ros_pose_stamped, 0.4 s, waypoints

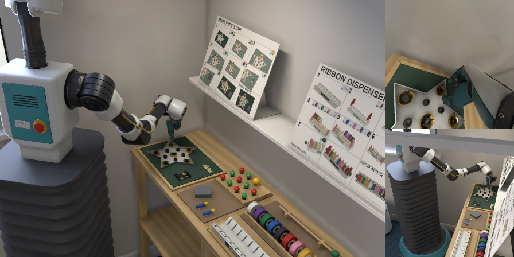R 607 -263 71, 0 -1 -100, 91 41 0, 21, tips 15 22 124, 15 72 125, 6 44 70, -10 41 62, -22 39 57. Base. Camera -1188 -743 1160, 85 18 -49, 21 -98 1
pose: {position: {x: 0.6073, y: -0.2634, z: 0.0712}, orientation: {x: 0.542, y: 0.840, z: -0.003, w: 0.002}}
gripper: {position: 0.0214}
thumb: {thumb_x: 0.0149, thumb_y: 0.0215, thumb_z: 0.1242}
index: {index_x: 0.0153, index_y: 0.0721, index_z: 0.1249}
middle: {middle_x: 0.0065, middle_y: 0.0438, middle_z: 0.0703}
ring: {ring_x: -0.0103, ring_y: 0.0408, ring_z: 0.0624}
little: {little_x: -0.0215, little_y: 0.0391, little_z: 0.0570}
base: {forward: 0.0000, left: 0.0000, turn_left: 0.000}

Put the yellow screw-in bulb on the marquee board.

pose: {position: {x: 0.6075, y: -0.2633, z: 0.0712}, orientation: {x: 0.542, y: 0.840, z: -0.003, w: 0.002}}
gripper: {position: 0.0306}
thumb: {thumb_x: 0.0148, thumb_y: 0.0132, thumb_z: 0.1262}
index: {index_x: 0.0163, index_y: 0.0827, index_z: 0.1269}
middle: {middle_x: 0.0055, middle_y: 0.0446, middle_z: 0.0835}
ring: {ring_x: -0.0103, ring_y: 0.0410, ring_z: 0.0645}
little: {little_x: -0.0216, little_y: 0.0392, little_z: 0.0586}
base: {forward: -0.0003, left: 0.0001, turn_left: 0.000}
